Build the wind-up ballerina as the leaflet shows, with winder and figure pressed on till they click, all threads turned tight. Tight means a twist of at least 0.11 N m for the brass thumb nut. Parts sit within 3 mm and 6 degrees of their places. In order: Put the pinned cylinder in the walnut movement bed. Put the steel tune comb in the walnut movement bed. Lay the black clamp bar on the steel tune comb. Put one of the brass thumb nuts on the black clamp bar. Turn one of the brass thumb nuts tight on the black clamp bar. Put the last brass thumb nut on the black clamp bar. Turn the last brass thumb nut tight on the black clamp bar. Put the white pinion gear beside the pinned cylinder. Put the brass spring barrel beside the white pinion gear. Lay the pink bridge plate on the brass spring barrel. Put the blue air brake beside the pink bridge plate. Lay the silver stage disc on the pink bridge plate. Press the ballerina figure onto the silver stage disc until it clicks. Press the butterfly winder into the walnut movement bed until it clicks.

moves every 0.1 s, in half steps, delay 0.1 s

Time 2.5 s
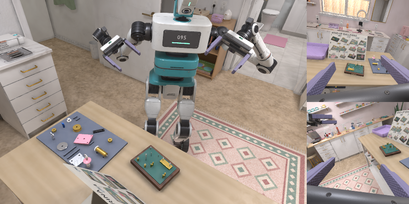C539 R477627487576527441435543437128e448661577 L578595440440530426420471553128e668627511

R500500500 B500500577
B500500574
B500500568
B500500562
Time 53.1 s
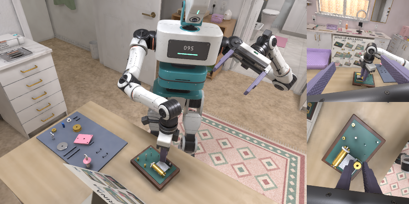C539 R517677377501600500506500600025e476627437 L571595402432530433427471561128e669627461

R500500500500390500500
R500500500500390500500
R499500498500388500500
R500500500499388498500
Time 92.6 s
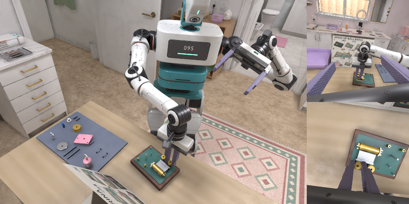C539 R523677369500600500435500576020e485615434 L571595402432530433427471561128e669627461

R501502502500610500500
R501502502500610500500
R501502502500612500500
R501502502500612500500e503512503
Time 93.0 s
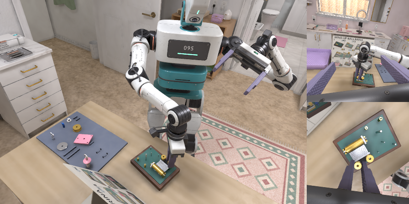C539 R523677370500600500512500599019e486616434 L571595402432530433427471561128e669627461

R501502502500604500510
R500502500500564500506
R500502500500522500500
hold
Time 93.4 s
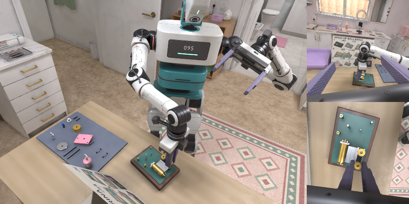C539 R524677370500600500565500576019e486618434 L571595402432530433427471561128e669627461

hold
hold
R500498500500492500500
R500498500500454500500
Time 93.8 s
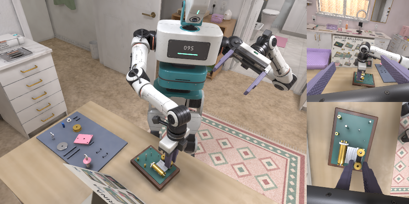C539 R523678370500600501566500575025e486618434 L571595402432530433427471561128e669627461

R500500500500412500500
R500500500500394500500
R500500500500390500500
R500498500500388500500
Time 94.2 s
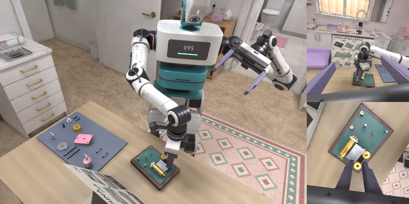C539 R524678370500600500508500600026e486616434 L571595402432530433427471561128e669627461

R500498500500388500500
R499500498500390500500
R499502498502390499500
R500500500502390499500
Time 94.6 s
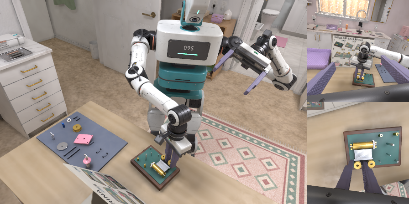C539 R523678370499600500431499573026e485615434 L571595402432530433427471561128e669627461

R500500500500388500500
R500500500499388498500
R500500500499390498500
R500500500500390500500e498502501
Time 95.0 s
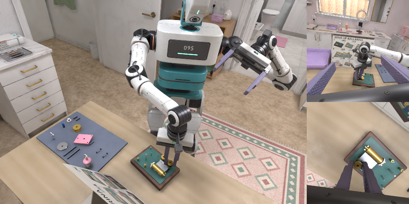C539 R523678370500600500400500498026e484614434 L571595402432530433427471561128e669627461

R500500500500388500500
R503500501500388500500
R500498500500390500500
R500500500500390500500
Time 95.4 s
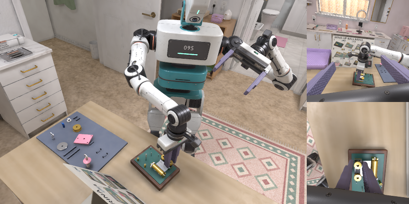C539 R524678370500600500427499432026e484614434 L571595402432530433427471561128e669627461

R499500498500390500500
R500500500500388500500
R500500500500388500500
R500500500500390500500
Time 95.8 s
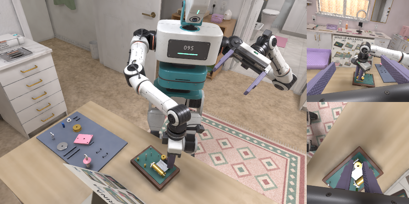C539 R524678370500600499512499401026e483612433 L571595402432530433427471561128e669627461

R500500500501390502500
R500500500501388502500
R500500500502388499500
R498500501502390499500
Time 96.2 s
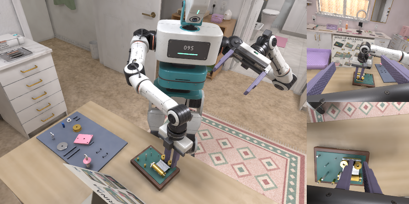C539 R524678370500600500581500442026e483611433 L571595402432530433427471561128e669627461

R500500500500390500500
R500500500500390500500
R500500500500396500500
R500500500500434500500
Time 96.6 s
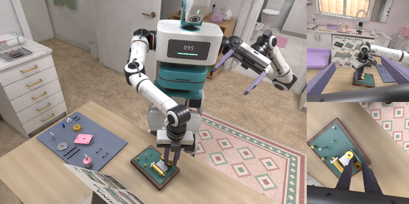C539 R523678370500600500598500520026e483610433 L571595402432530433427471561128e669627461

hold
hold
R500500500500500500500
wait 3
R502500499500500500475
hold
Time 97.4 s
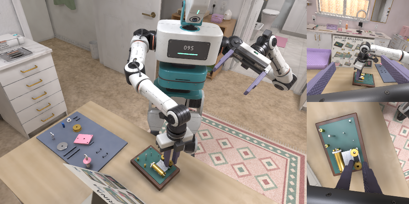C539 R523678370500600500592500539025e483610433 L571595402432530433427471561128e669627461

hold
hold
hold
hold
R500500500500508500500
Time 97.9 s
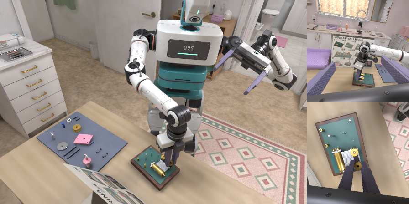C539 R524678370500600500592500539020e484610433 L571595402432530433427471561128e669627461

R500500500500546500500
R500500500500588500500e502508499
R500500500500608500500
R500500500500610500500
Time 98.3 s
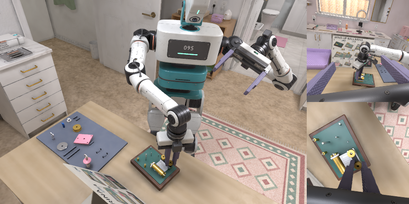C539 R524678370500600500600500495020e484611433 L571595402432530433427471561128e669627461

R500500500500610500500
R500500500500610500500
R500500500500612500500
R500500500500612500500
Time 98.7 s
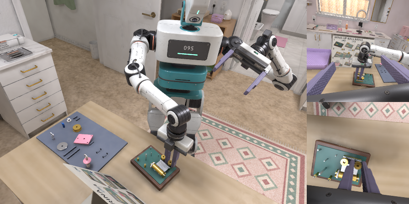C539 R524678370500600500572500431020e484611433 L571595402432530433427471561128e669627461

R500500500500610500500
R500500500500610500500
R500500500501612502500e507510502
R500500500501612502500
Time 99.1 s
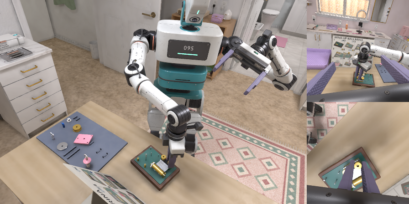C539 R524678370500600500487500401020e484613433 L571595402432530433427471561128e669627461

R500500500500610500500
R498500501498610501500
R498500501500612500500
R500500500500612500500
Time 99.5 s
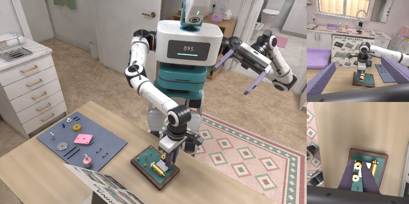C539 R524678369500600500418500443020e484614433 L571595402432530433427471561128e669627461

R500500500500610500500
R500500500500610500500
R500500500500612500500
R500500500500612500500
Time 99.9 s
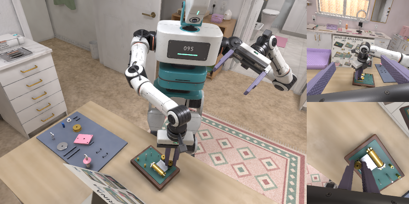C539 R524678369500600500403500523020e485615434 L571595402432530433427471561128e669627461

R500500500500610500500
R500500500500610500500
R500500500500612500500e507512502
R500500500500612500500
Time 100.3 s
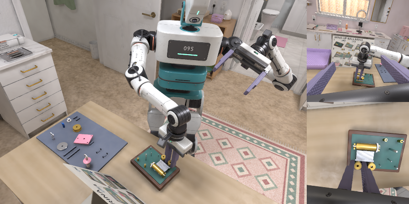C539 R524678370500600500451500587020e485616434 L571595402432530433427471561128e669627461

R500500500500610500500
R500500500500610500500
R500500500500612500500
R500500500500604500510
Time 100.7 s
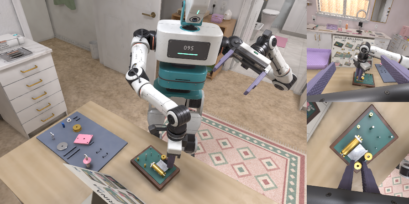C539 R524678370500600500522500598020e486617434 L571595402432530433427471561128e669627461

R500500500500564500506
R500500500500522500500
hold
R500500500500494500500
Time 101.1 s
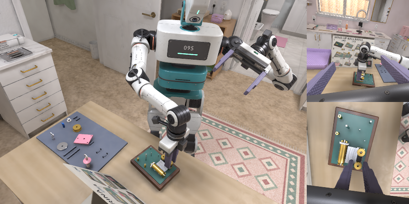C539 R523678370500600500566500575026e486618434 L571595402432530433427471561128e669627461

R500500500500458500500
R500500500500418500500
R500500500500400500500
R500500500500398500500
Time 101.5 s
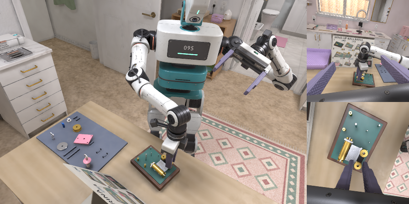C539 R524678370500600500531500595026e485617434 L571595402432530433427471561128e669627461

R500500500500398500500
R500500500500396500500
R499500498500396500500
R499500498500398500500
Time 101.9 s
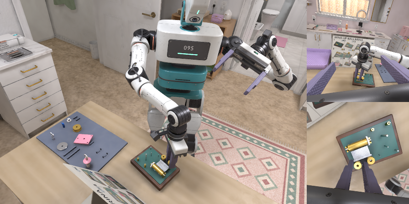C539 R524678370500600500455500589026e485615434 L571595402432530433427471561128e669627461

R500500500500398500500
R501500502500398500500
R500500500500398500500
R500500500500396500500
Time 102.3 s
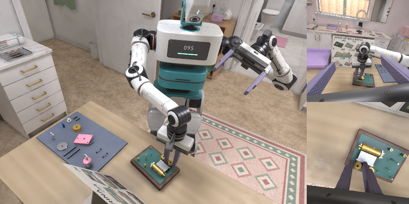C539 R524678370500600500406500533026e485614434 L571595402432530433427471561128e669627461

R499500498500396500500
R500500500500398500500
R500500500500398500500
R500500500500398500500
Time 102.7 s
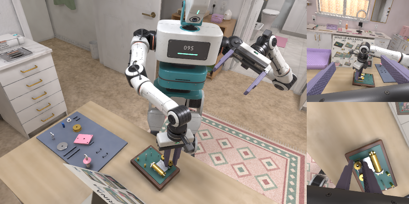C539 R524678370499600500409499458026e484613433 L571595402432530433427471561128e669627461

R500500500500398500500e498506501
R500500500500396500500
R501500502502396499500
R500498500502398499500
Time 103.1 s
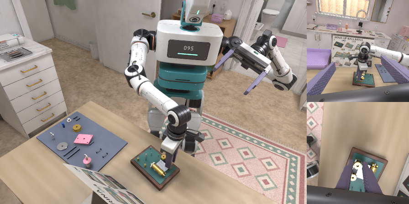C539 R524678370500600499465499406026e484613433 L571595402432530433427471561128e669627461

R500500500500398500500
R500500500500398500500
R500500500500398500500
R502500499500404500500
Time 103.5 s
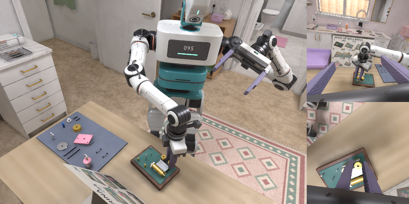C539 R524678370500600500539500408026e483612433 L571595402432530433427471561128e669627461

R500500500500440500500
R500500500500478500500
hold
hold
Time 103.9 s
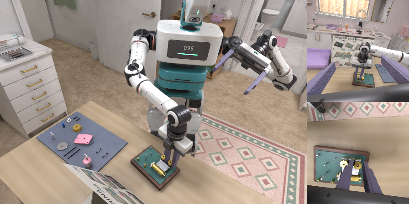C539 R524678369500600500570500429026e483612433 L571595402432530433427471561128e669627461

R500500500500500500474
hold
hold
hold
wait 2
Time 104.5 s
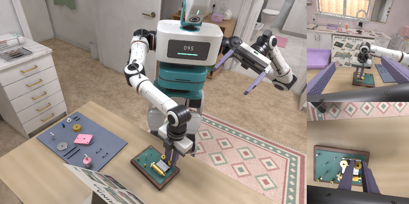C539 R524678369500600500570500429020e483612433 L571595402432530433427471561128e669627461

R500500500500508500500
R500500500500546500500
R500500500500586500500
R500500500500606500500
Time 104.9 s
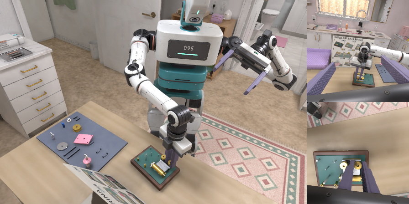C539 R524678369500600500543500410020e483612433 L571595402432530433427471561128e669627461

R500500500500610500500
R500500500500610500500
R500500500500610500500
R500500500500610500500
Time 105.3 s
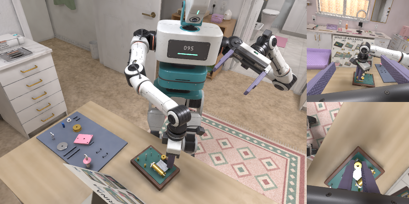C539 R524678370500600500463500407020e484613433 L571595402432530433427471561128e669627461

R500500500500608500500
R500500500500608500500e504508500
R500500500500610500500
R500500500500610500500
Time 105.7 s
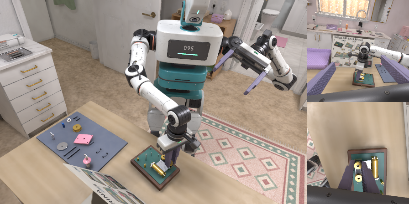C539 R524678370500600500407500464020e485614434 L571595402432530433427471561128e669627461

R500500500500610500500
R500500500500610500500
R500500500500610500500
R500500500500610500500
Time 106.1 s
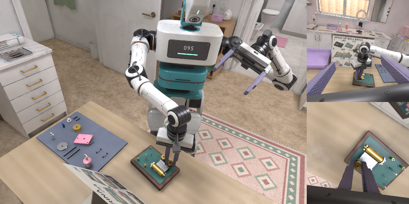C539 R524678370500600500410500544020e485615434 L571595402432530433427471561128e669627461

R500500500500608500500
R500500500500608500500
R500500500500610500500e504510500
R500500500500610500500
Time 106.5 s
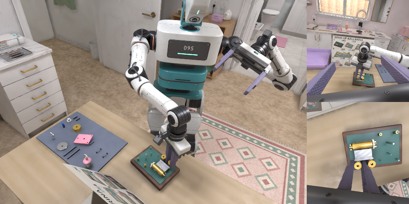C539 R524678370500600500471500596020e485616434 L571595402432530433427471561128e669627461

R500500500501602502500
R500500500501566502500
hold
R500500500
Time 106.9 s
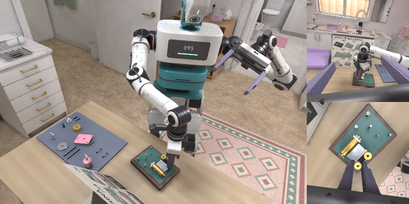C539 R524678370500600501518500598020e486617434 L571595402432530433427471561128e669627461

hold
R500500500500502500510
R500500500500502500507
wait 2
R500498500
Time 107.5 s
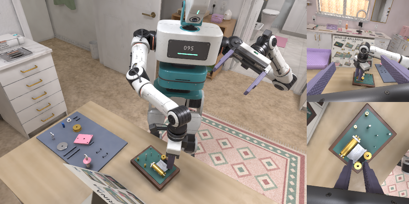C539 R524678370500600500519500598029e486617434 L571595402432530433427471561128e669627461

R498486501
R493470505
R468458517502500506500
R440456532503502512500
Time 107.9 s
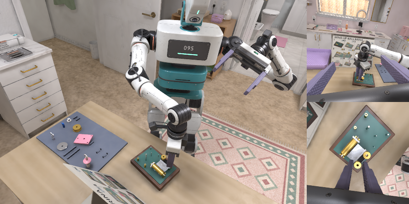C539 R522674370499600501519500598026e483615434 L571595402432530433427471561128e669627461

R418472543504502516500
R406488550505502517500e418500515
R401496554507504519500e415482519
R401496554507504519500e419464519
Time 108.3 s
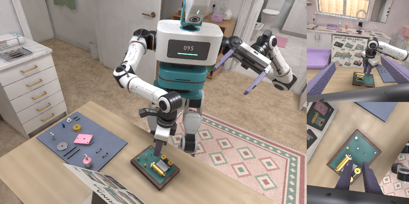C539 R507668378489599502521500598026e470615436 L571595402432530433427471561128e669627461

R401496554507502519500e423458524
R401496554507502519500e427450529
R401498554507504519500e433446531
R401498554508504520500e441450536
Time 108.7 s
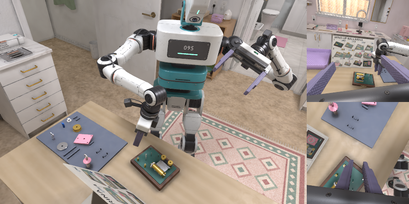C539 R485667390475597506523499597026e452606441 L571595402432530433427471561128e669627461

R401498554508504520500e449454535
R401498554507504519500e449466539
R403500553505502519500e452480541
R403500553505502519500e456480541
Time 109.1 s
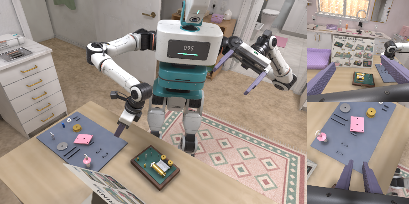C539 R464667402462592511526499597026e440597449 L571595402432530433427471561128e669627461

R402500552507504519500e459482542
R402500552507504519500e459490544
R403504553505504519500e460498546
R405504553505502519500
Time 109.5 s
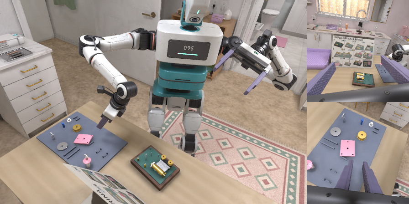C539 R440667414448584517528498596026e427594462 L571595402432530433427471561128e669627461

R405504553505502519500
R405504553505504519500
R404504551505504519500
R404504551505502519500
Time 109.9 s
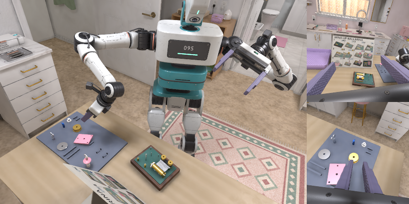C539 R419668426437575521531499595026e420596473 L571595402432530433427471561128e669627461

R411504548505502517500
R424506543506502515500
R445512530504502511500
R468518517501502508500
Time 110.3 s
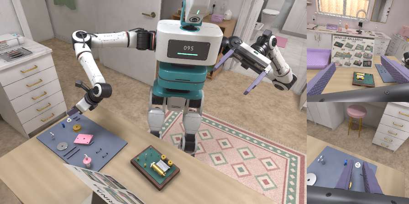C539 R400670436429566525532499595026e415598482 L571595402432530433427471561128e669627461

R485520506
R494518502501500502500
R498512501
R500508500
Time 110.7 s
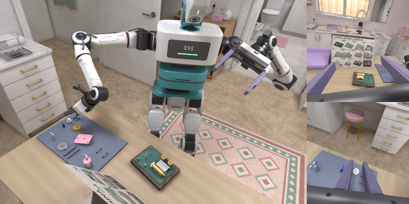C539 R397674437428564525533500595026e415600481 L571595402432530433427471561128e669627461

hold
hold
R502500499
hold
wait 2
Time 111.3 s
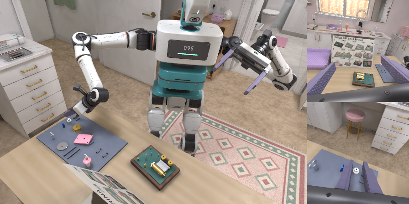C539 R397674437428564525533500595026e415600481 L571595402432530433427471561128e669627461

R494514502
R487528505
R485536506498500501500
R486536503
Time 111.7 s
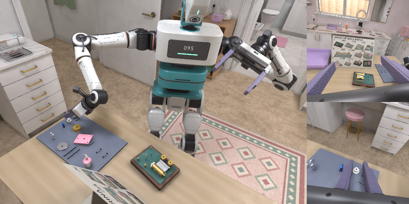C539 R395679438428564525533500595026e415602481 L571595402432530433427471561128e669627461

R493528503
R498520501
R500514500
R500508500
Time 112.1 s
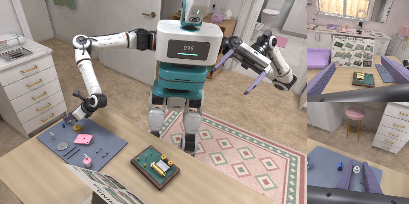C539 R394684438427564525533500595026e415603480 L571595402432530433427471561128e669627461

hold
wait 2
R500500500500500500494
hold
hold
